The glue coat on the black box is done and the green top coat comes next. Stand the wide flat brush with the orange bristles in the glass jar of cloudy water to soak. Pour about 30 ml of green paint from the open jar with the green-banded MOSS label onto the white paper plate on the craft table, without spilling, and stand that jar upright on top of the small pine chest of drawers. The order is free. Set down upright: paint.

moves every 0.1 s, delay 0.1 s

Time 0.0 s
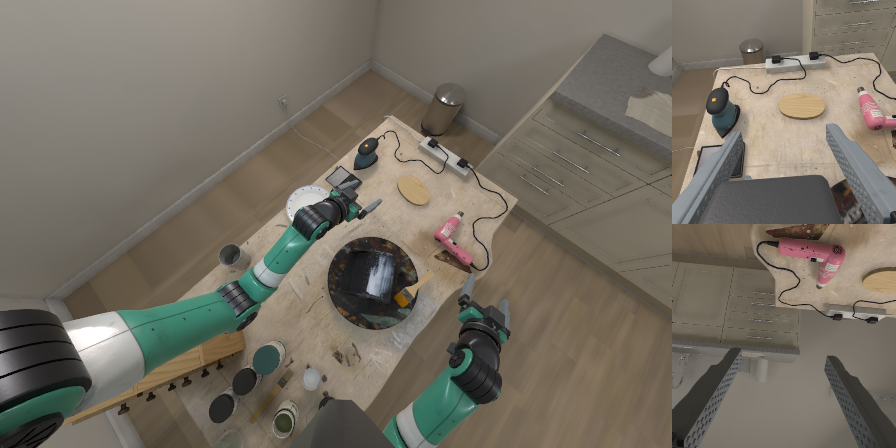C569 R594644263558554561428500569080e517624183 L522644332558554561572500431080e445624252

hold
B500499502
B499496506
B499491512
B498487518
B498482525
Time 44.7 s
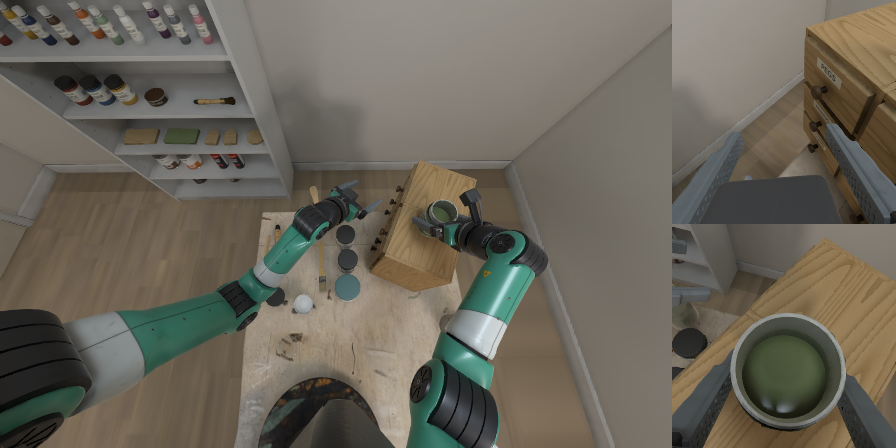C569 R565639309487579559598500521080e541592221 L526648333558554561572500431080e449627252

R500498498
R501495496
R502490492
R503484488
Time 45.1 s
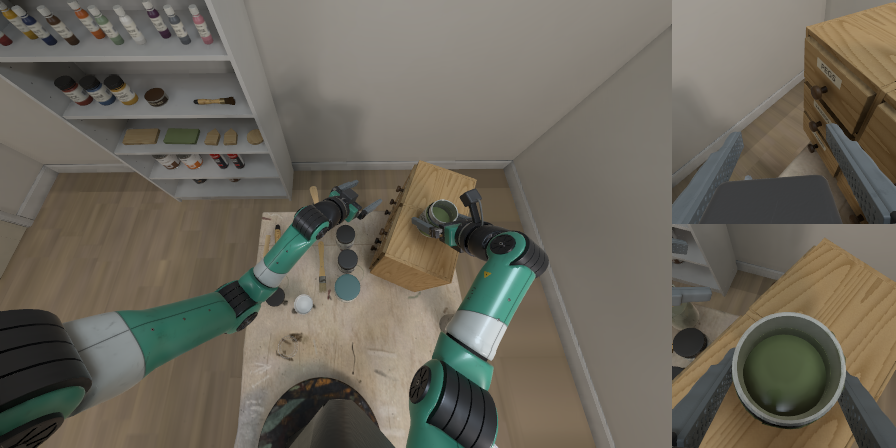C569 R565638308487579560598500521080e541593221 L526648333558554561572500431080e449627252

R503480484
R504476481
R504473480
R504470479500499500500
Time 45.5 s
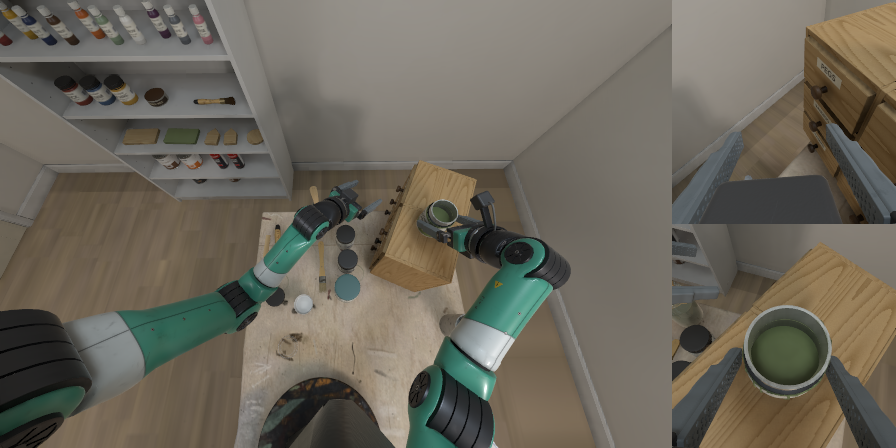C569 R566630302488579560598500520080e541597218 L526648333558554561572500431080e449627252

R504471479
R504473479
R503478483
R503484488
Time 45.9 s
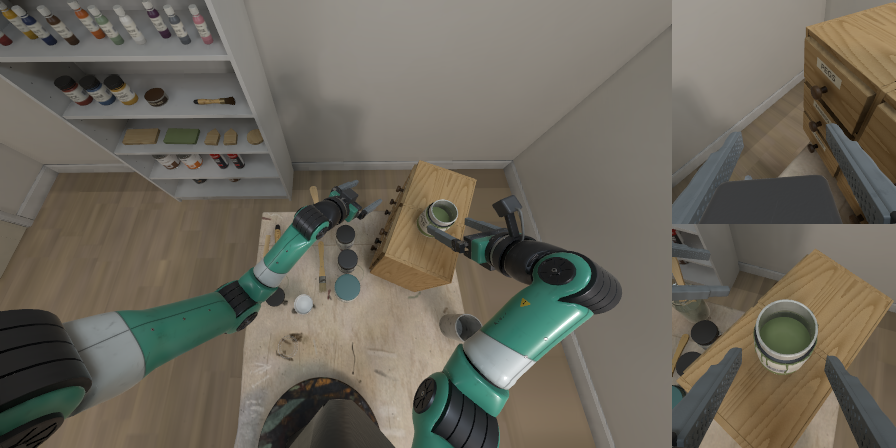C569 R568620295487579560598500521080e544597215 L526648333558554561572500431080e449627252

R502491493
hold
hold
hold
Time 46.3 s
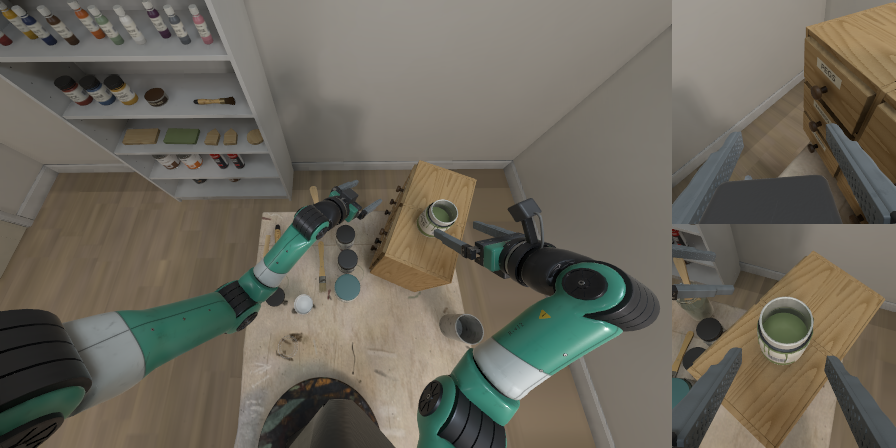C569 R568617293487579560598500521080e544597215 L526648333558554561572500431080e449627252

hold
hold
hold
R499500501
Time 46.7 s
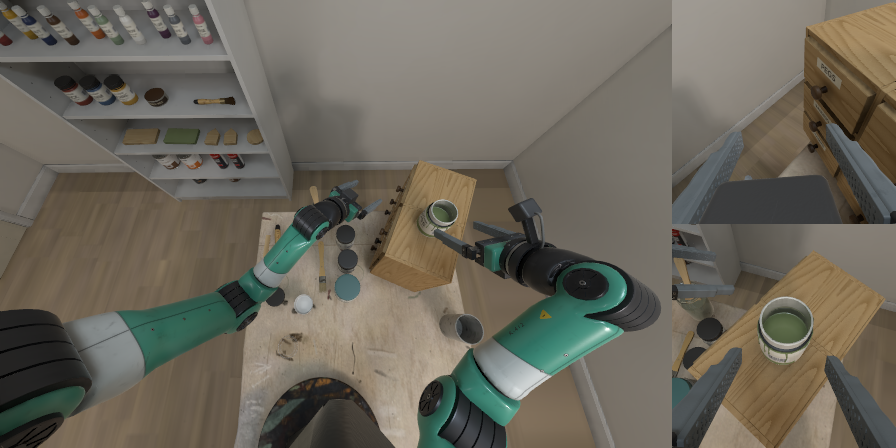C569 R568617293487579560598500521080e544597215 L526648333558554561572500431080e449627252

hold
hold
hold
R500504503
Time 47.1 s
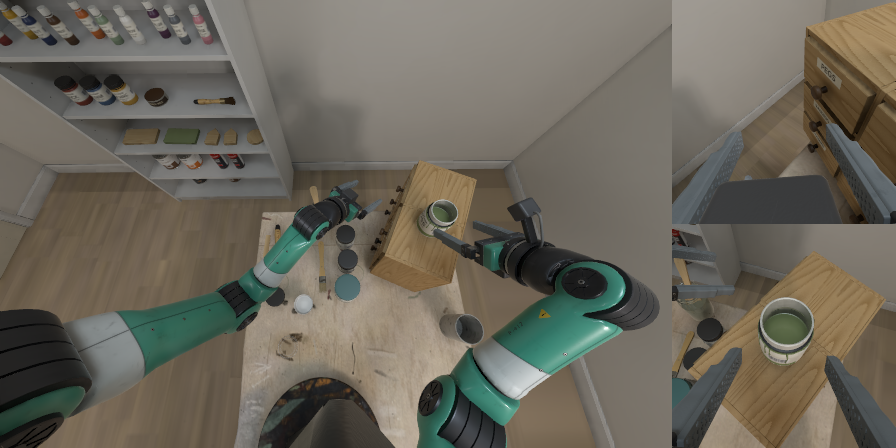C569 R568617293487579560598500521080e544597215 L526648333558554561572500431080e449627252

R499510507
R497517513499500500500
R496522517
R496525520
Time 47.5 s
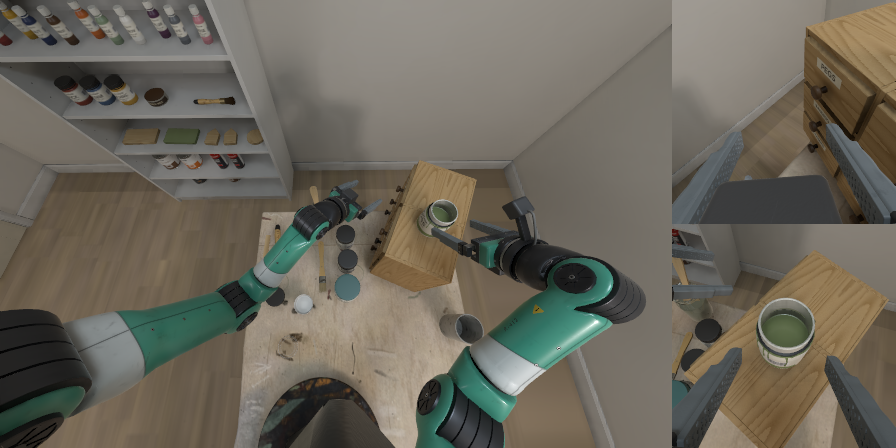C569 R567621296487580559598500521080e543597216 L526648333558554561572500431080e449627252

R496527520
R496527521
R496526520
R497523518
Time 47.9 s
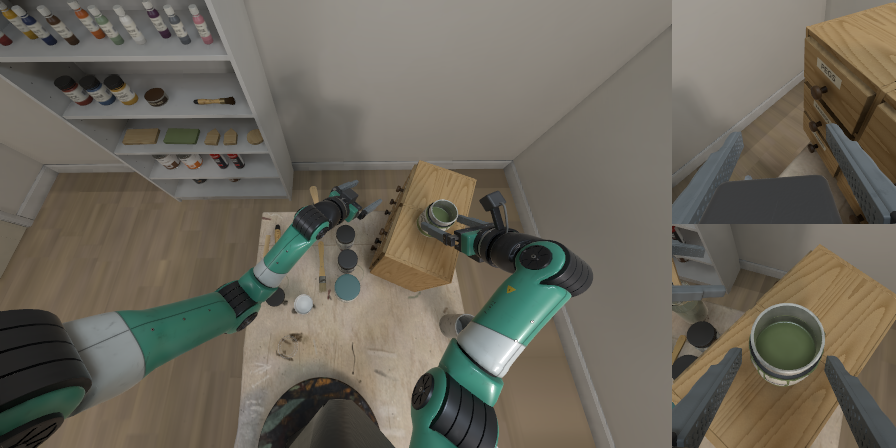C569 R566630303487580559598500522080e541595219 L526648333558554561572500431080e449627252

R497520515
R498515512
R498511508
R499506505
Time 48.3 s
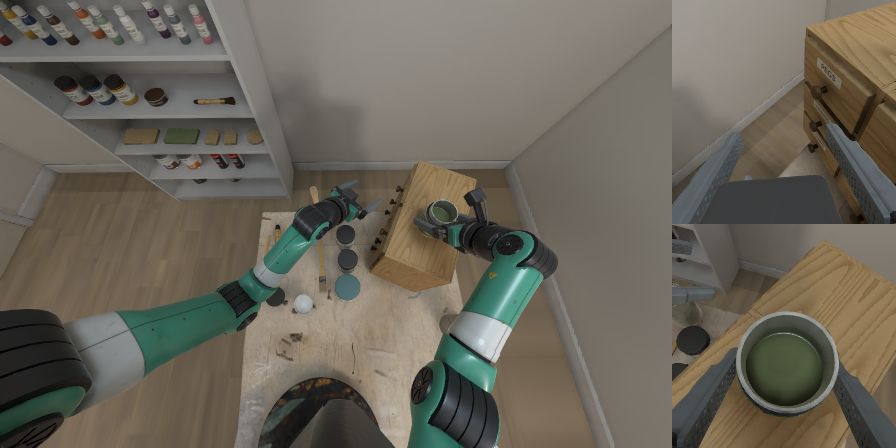C569 R565637308487580559598500522080e541592222 L526648333558554561572500431080e449627252

hold
hold
R500500500500500500485
hold
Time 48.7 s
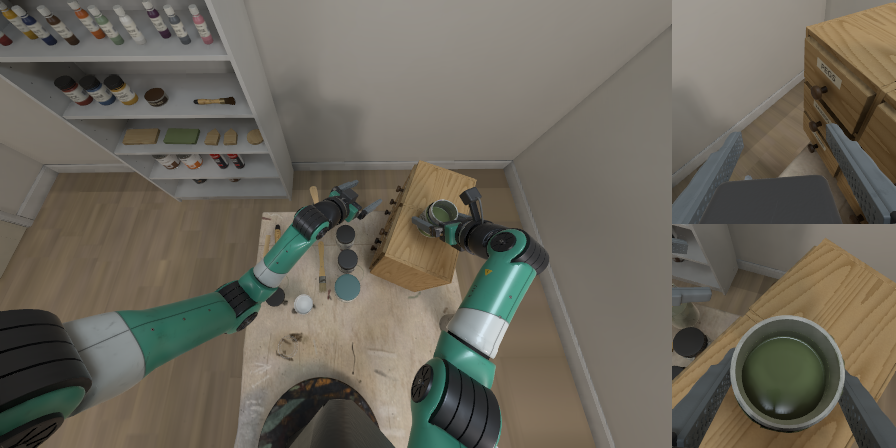C569 R565638309487580559598500521080e541591222 L526648333558554561572500431080e449627252

hold
hold
hold
R500500499500500500493
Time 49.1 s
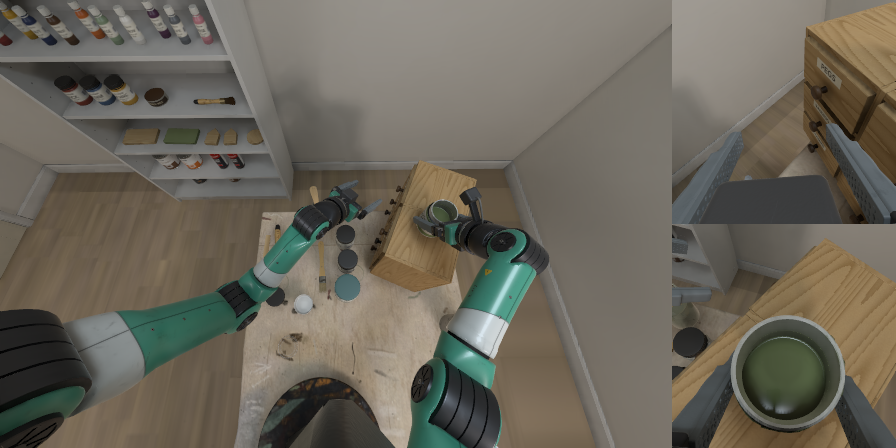C569 R565638309487580559598500521071e541591222 L526648333558554561572500431080e449627252

hold
hold
hold
R500495500
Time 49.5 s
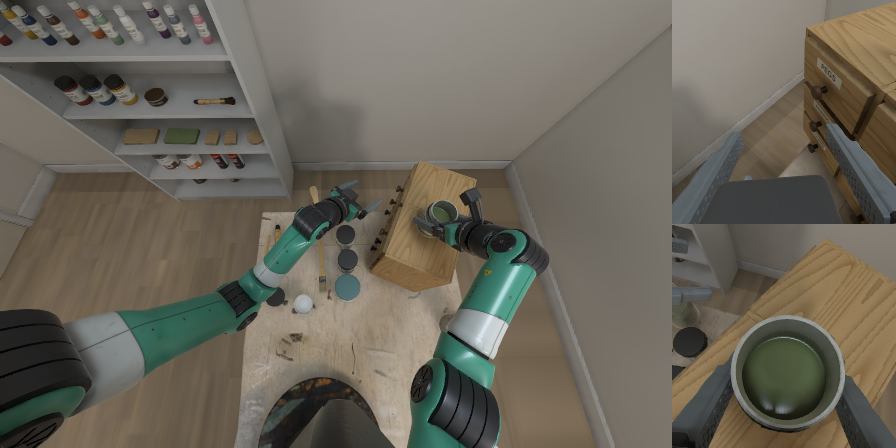C569 R565638309487580559598500521071e541592222 L526648333558554561572500431080e449627252

R500490500
R501481499
R501476495500501500500
R504478484500503500500
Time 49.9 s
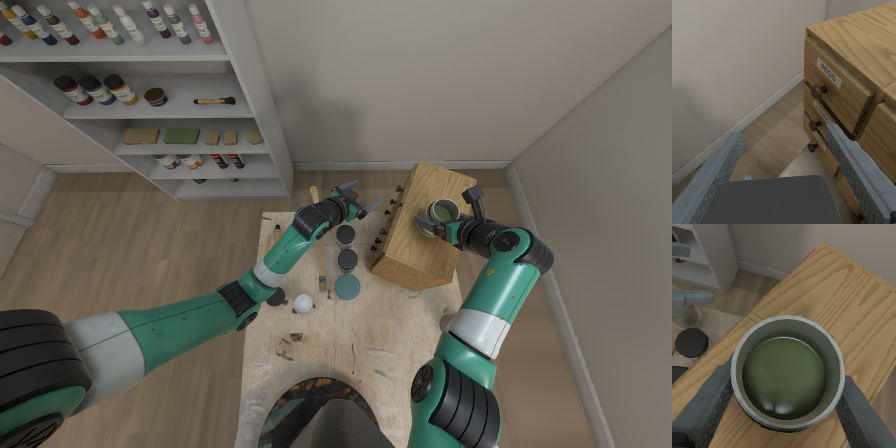C569 R565634309487580559598500521071e541591222 L526648333558554561572500431080e449627252

R506485472500505500500
R509493458500506500500
R511498449500508500500
R511501442500509500500
